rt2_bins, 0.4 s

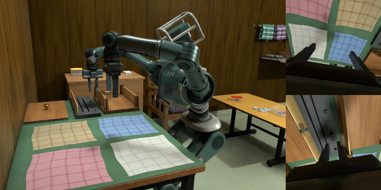R 505 -160 122, -1 -1 -100, -100 -3 1, 24. L 483 251 216, 0 0 -100, 0 -100 0, 110. Base. Camera 684 1186 458, -33 -91 -26, -94 33 2

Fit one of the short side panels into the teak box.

0 176 143 127 128 128 128 198 128 128 128 128 128 128 0 128 128 128
